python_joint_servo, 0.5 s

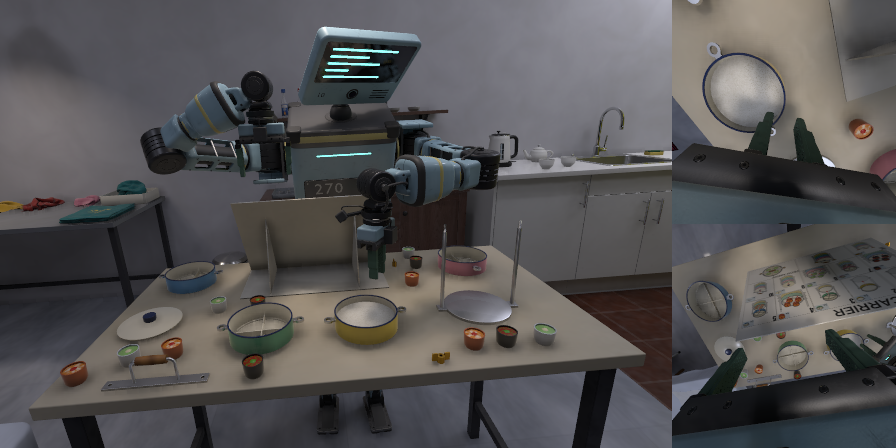R joints 121 50 -58 129 -59 116 -93, 319 -223 1164, 0 -1 -100, 0 100 -1, 110. L joints 107 18 -89 92 85 -90 -51, 492 39 934, 0 -1 -100, -82 57 0, 30. Torso joints 441. Base. Camera 1261 -93 1287, -96 5 -29, 7 100 -5
right.servo_j([2.119, 0.876, -1.009, 2.249, -1.030, 2.019, -1.618])
right.gripper.move(0.110)
left.servo_j([1.868, 0.316, -1.545, 1.604, 1.477, -1.563, -0.885])
left.gripper.move(0.030)
torso.move(0.441)
base.move(0.000, 0.000, 0.000)

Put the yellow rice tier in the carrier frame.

left.servo_j([1.790, 0.308, -1.590, 1.567, 1.396, -1.498, -0.928])
